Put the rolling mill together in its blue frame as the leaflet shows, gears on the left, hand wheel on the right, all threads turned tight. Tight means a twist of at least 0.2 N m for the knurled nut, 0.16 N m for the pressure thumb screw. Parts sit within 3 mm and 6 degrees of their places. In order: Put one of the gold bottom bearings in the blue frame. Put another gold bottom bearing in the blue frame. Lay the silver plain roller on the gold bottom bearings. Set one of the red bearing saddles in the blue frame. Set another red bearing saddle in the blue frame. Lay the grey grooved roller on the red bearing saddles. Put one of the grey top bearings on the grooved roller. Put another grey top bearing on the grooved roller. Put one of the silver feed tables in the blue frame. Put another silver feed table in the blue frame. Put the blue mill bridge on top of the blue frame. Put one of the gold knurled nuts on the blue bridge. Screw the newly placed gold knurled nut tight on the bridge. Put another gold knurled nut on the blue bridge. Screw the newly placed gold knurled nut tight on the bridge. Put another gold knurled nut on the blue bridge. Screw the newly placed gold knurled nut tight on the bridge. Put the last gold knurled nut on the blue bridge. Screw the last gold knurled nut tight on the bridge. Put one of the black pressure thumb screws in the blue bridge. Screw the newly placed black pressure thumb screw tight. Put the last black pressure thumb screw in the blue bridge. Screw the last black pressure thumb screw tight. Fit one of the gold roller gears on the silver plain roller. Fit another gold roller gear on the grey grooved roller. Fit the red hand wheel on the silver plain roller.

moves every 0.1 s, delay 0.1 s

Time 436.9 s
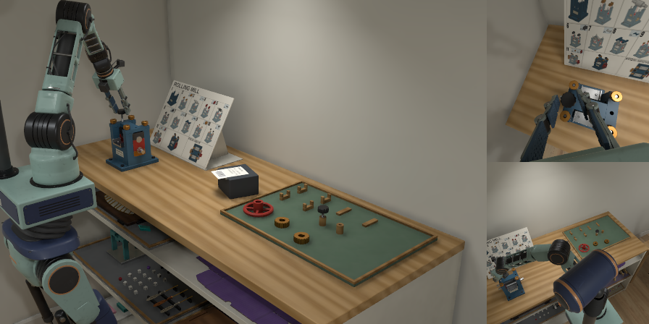C521 R375649795515588545594501466043e370549686

R500499500498500501500
R500498500494500502500
R501499501488500504500
R501500503480500507500
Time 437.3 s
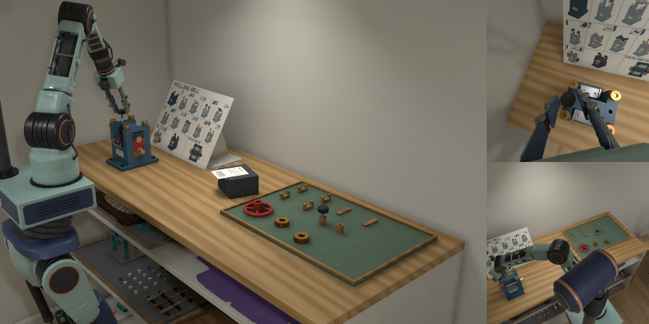C521 R375649795513591539594501466043e371550687

R501502503477500508500
R500503502478500508500
R499502500483500507500
R499502500489500505500
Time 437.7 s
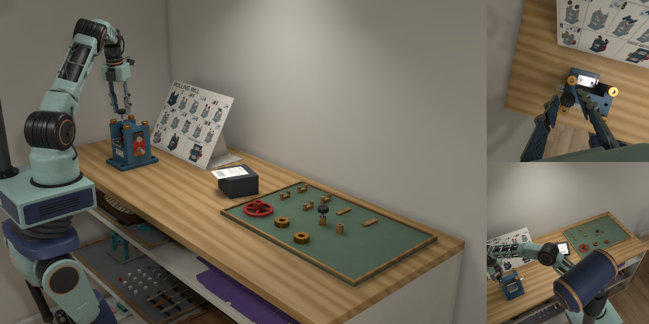C521 R375649796501600506594501465043e377569705

R500501500494500502500
hold
hold
hold
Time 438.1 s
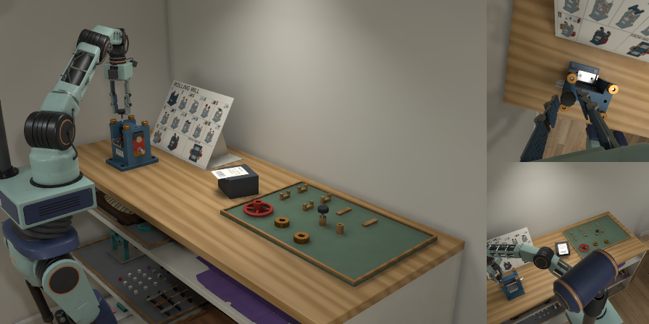C521 R375649796499600500594501465043e376574708

hold
R500501500
R500502499
hold
R500500500500495499500
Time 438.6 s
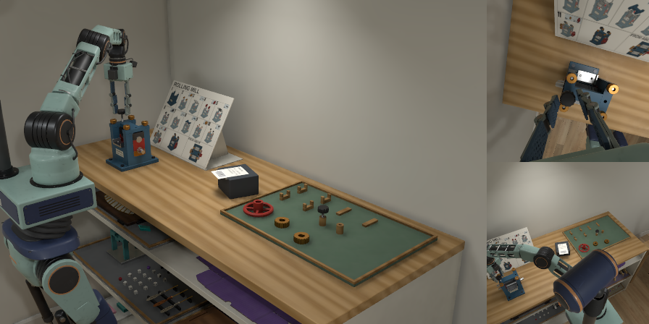C521 R375650796499600500594501465043e376574708

R500500501500475500500
R499500500500453500500
R501500500500444500500
R500500500500442500500
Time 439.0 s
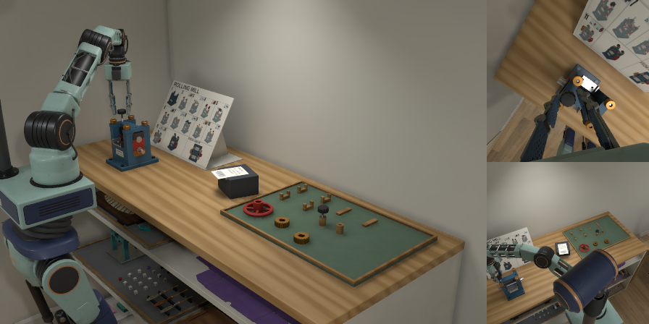C521 R375650796499600500597501524043e378575708

R500501500500442500500
R500500500500441500500
R500500500500442500500
R499500500501442500500
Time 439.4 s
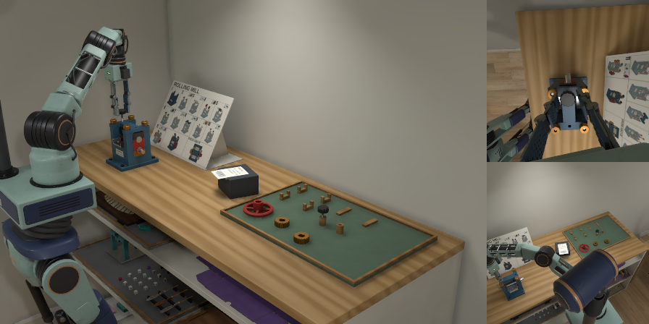C521 R375650796500600500542500591043e381577709

R500500500500443500500
R500499500500446500485e509507501
R500501500500466500500
R501500500500489500500
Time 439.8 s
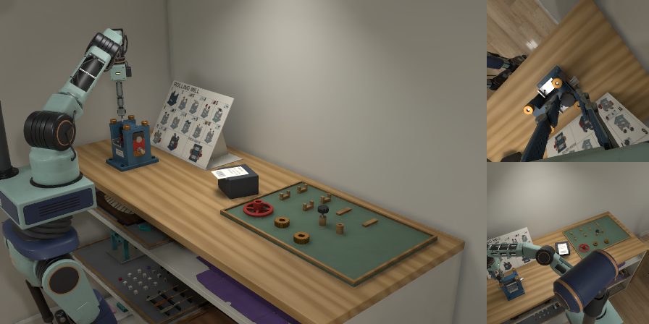C521 R375650796500600500474500597035e384578709

R500500500500498500500
hold
hold
R500500500500524500500
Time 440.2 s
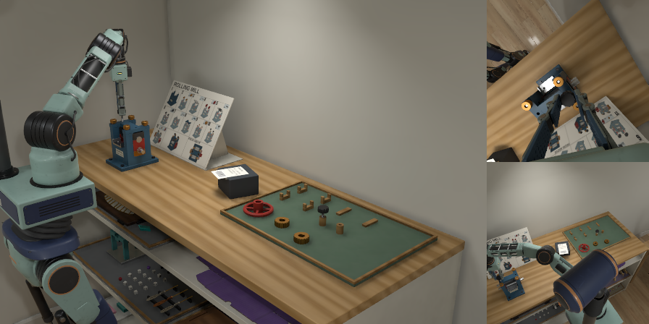C521 R375650796500600500470500595032e384578709

R500500500500547500500
R500500500500554500500
R500500500500554500500
R500500500500555500500
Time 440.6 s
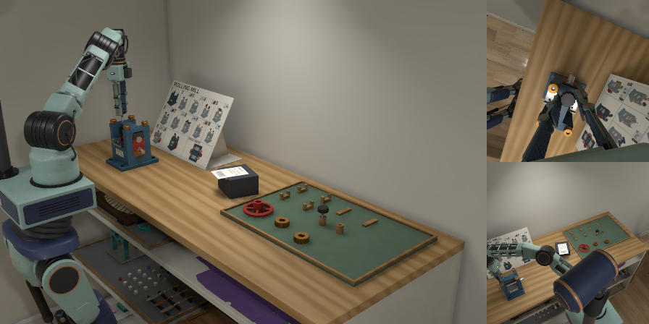C521 R375650796499600500544500590032e382576708

R500500500499554500500
R500500500499555500500
R500500500499554500500
R500500500500555500500
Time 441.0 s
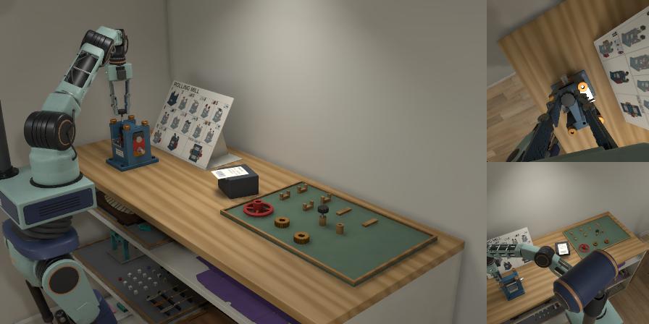C521 R375650796499600500592501538032e379575708

R500500500500555499500
R500500500499555500500
R500500500499555500500
R500500500500555499500e495498500
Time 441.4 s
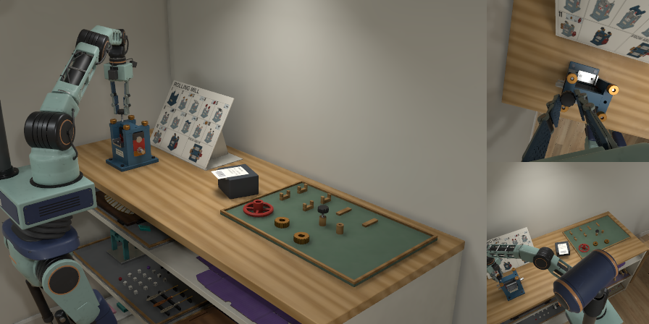C521 R375650796499600500585501448032e375574709

R500500499500555499500
R500500500500554500500
R500500500499555500500
R500500500499554500500
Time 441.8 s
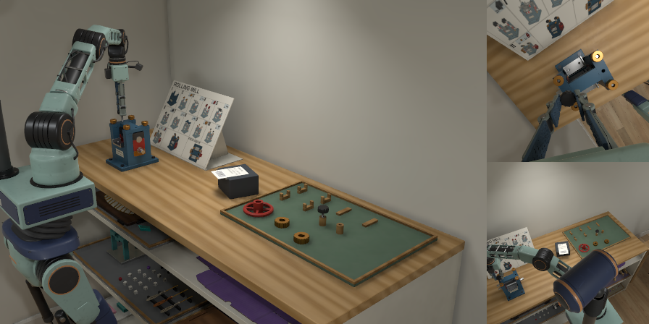C521 R375650796499600500518500402032e372573709

R500500500500554499500
R500500500500555499500
R500500500500555499500
R500500500500554500500
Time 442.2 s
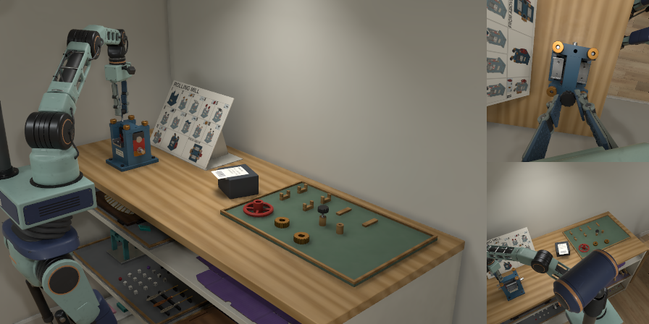C521 R375650796499600500439500420032e368573709

R500500500500550500510
R500500500499531500508
R501500500499511500500
hold
